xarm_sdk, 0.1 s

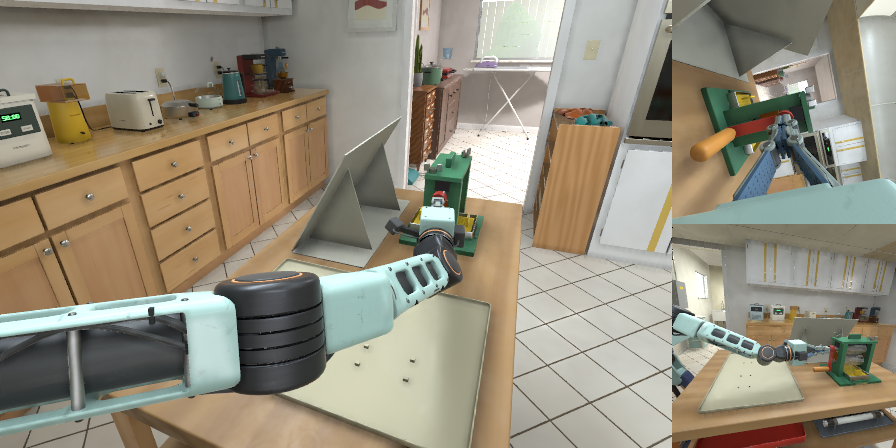R 873 -290 139, 98 19 -1, 1 2 100, 0. Base. Camera 67 -430 487, 81 39 -44, 43 -90 -3
arm.set_servo_cartesian([873.3, -289.7, 138.9, 90.5, 0.9, 100.8])
arm.set_gripper_position(0)
base.move(0.0, 0.0, 0.0)

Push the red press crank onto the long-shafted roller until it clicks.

arm.set_servo_cartesian([854.3, -293.6, 139.1, 90.5, 0.9, 100.9])
arm.set_gripper_position(265)
base.move(-0.1, 0.2, 0.0)
